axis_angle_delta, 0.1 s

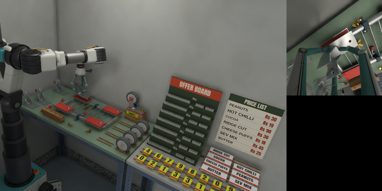R 558 -47 94, -1 -1 -100, -89 -46 1, 36, tips 0 -24 196, 18 13 198, -23 15 198. Base. Camera -736 -1220 981, 81 38 -45, 49 -86 13

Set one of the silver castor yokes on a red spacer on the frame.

position: 0.1 0.1 0.0; rotation: -0.68 0.66 0.30 0.8; gripper: 2.1; thumb: 0.0 3.4 -1.3; index: -4.4 -2.4 -2.5; middle: 4.5 -3.2 -2.5
base: 0.0 0.0 0.0
